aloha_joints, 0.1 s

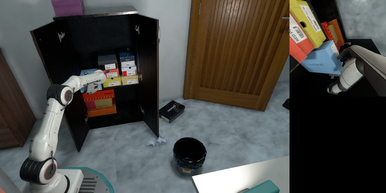R joints 11 43 67 40 63 75, 901 46 601, 67 74 -2, -2 -1 -100, 117, tips 21 -3 177, 30 136 178, 6 136 178, -18 137 173, -40 137 151. Torso joints 25. Base. Camera -395 -539 1315, 83 6 -56, 5 -100 -5
[0.196, 0.746, 1.176, 0.699, 1.103, 1.305, 0.86, 0.021, -0.003, 0.177, 0.030, 0.136, 0.178, 0.006, 0.136, 0.178, -0.018, 0.137, 0.173, -0.040, 0.137, 0.151, 0.025, 0.000, 0.000, 0.000]

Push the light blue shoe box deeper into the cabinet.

[0.186, 0.788, 1.108, 0.687, 1.106, 1.334, 0.86, 0.021, -0.003, 0.177, 0.030, 0.135, 0.177, 0.006, 0.136, 0.178, -0.018, 0.137, 0.173, -0.040, 0.137, 0.151, 0.025, 0.000, 0.000, 0.000]
